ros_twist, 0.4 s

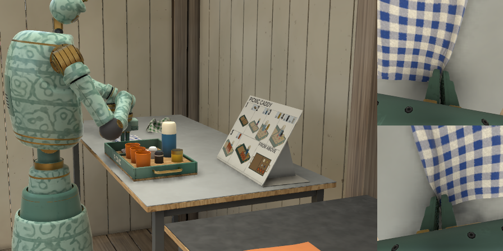R 338 -29 16, 0 11 -99, 100 2 1, 7. L 332 213 16, 0 -14 -99, -100 -1 1, 4. Base. Camera -256 -2318 556, 36 91 -19, 93 -37 0

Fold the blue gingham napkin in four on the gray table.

right_twist: {linear: {x: 0.021, y: 0.001, z: 0.050}, angular: {x: 0.00, y: 0.00, z: 0.00}}
right_gripper: {position: 0.001}
left_twist: {linear: {x: 0.018, y: 0.002, z: 0.050}, angular: {x: 0.00, y: 0.00, z: 0.00}}
left_gripper: {position: 0.002}
cmd_vel: {linear: {x: 0.000, y: 0.000}, angular: {z: 0.000}}
